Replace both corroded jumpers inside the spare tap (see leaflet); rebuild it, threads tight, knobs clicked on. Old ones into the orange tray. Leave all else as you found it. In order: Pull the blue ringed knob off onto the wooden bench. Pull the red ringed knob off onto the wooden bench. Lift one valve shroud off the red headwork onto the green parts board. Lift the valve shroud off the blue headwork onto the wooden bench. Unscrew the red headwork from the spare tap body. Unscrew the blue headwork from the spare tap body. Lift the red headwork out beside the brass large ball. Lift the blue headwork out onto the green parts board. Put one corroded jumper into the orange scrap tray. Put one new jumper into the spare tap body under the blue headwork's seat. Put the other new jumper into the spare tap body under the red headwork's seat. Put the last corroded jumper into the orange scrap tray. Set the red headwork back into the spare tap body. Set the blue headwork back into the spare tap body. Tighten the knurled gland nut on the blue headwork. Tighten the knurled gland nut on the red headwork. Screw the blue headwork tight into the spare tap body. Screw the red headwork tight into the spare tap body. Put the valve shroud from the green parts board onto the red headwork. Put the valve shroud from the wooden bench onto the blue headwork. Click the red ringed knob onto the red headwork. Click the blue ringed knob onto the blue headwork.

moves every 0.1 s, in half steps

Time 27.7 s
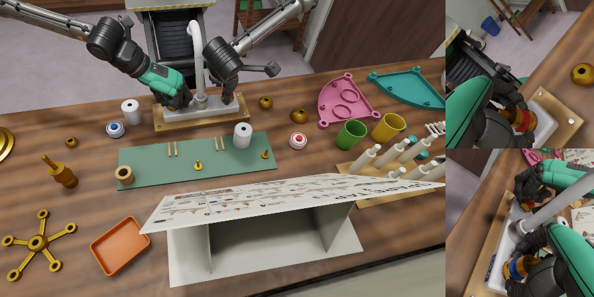C558 R473626365499600500599501512027t516525624i524567625m506568625r490540563l479539557e372561383 L509626374500600500497500400029t515477624i524433624m507432623r490460562l479460556e561560408

R499498502500406500500i499491498r500500497l500500498 L500498503500402500500r500500497l500500498
R499498502501398498500t500512497l500500498 L500498503500396500500r500500497l500500498
R499498502501396498500r500500497l500500498 L500498503502394501500i499505499l500499498e562504560
R499498502500396500500 L500498503502394501500r500499497l500499498
R499498502499396502500r500501497l500501498e590496470 L500498503500394500500t503486497l500499498
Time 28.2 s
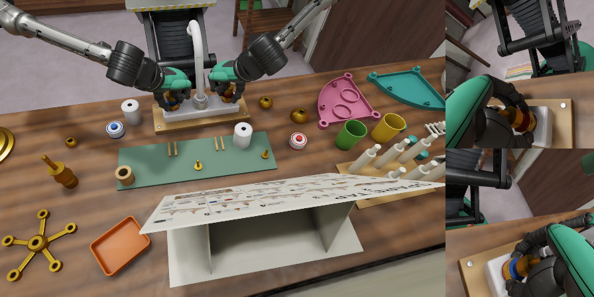C558 R473626365500600500561500579027t515525624i524566626m506568625r490540559l479540554e389565375 L510626374500600500570500429029t514476624i524433625m507432624r490460559l479460553e575561421

R498498499499396502500 L499498502500394500500
R498498499500396503500 L500498500500394503500m499504499r499499499l500499499
R498498499500398503500t501508499i499495499m500496499l500500499e584488489 L500498500500396503500t502492498i499504499m500502499e543482575
R498498499499398502500t500502500i500499500m500499500r500500501l500500501e574478491 L502498501499398502500t500498500i500501500m500501500r500500501
R498498499500408500500t500499500i500501500m500501500e562464493 L500496500499412502500t500501500i500499500m500499500r501501501l500501501
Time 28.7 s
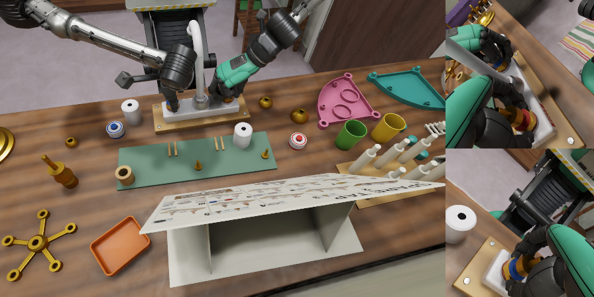C558 R473626365500600500463500593028t515525624i524567626m506568626r491541557l478541552e411562371 L510626374501600500597499523029t515476624i524432625m506432624r490458557l478458551e587558439

R498498499502442501500t500499500i500501500m500501500l500500501 L497496500499446502500t500502500m500499500
R498500499499476502500t500498500i500502500m500502500 L498498499499476502500t500502500i500498500m500498500
R498502499499494502500t500498500i500502500m500502500 Lt500503500i500498500m500497500
R498500499500510500500t500493500i500508500m500506500r500499502l500500501 L500500500500508500500t500506500i500493500m500494500r500500502l501500502
R500500500500550500500i500508500m500508500l500500502e474504499 L502500501501544498500i500493500m500495501r499500504l501502503
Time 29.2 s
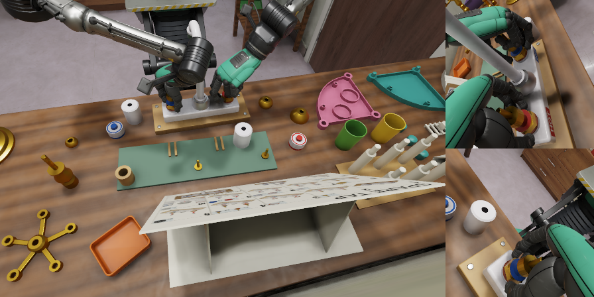C558 R473626365500600500440500580034t514522624i524570626m506572626r491541558l478541553e415559371 L510626374500600500588500547035t514479624i524429625m506428624r491459558l478460552e588557443

R500500503498586499500m500505500 L500500500500576500500m500496501r499501504l501501505
R500500500498602499500t501498500r500500502l501498503 L497500500500596500500r500502503
R500500500501604498500l501499504 L496498502500602500500m500498500r500501503l500500503
R499500502501604498500r499501504 L496498502500606500500t501500500m500499500e454510422
R499498502500606497500r499501504l500500502 L499500502500606500500l500500502
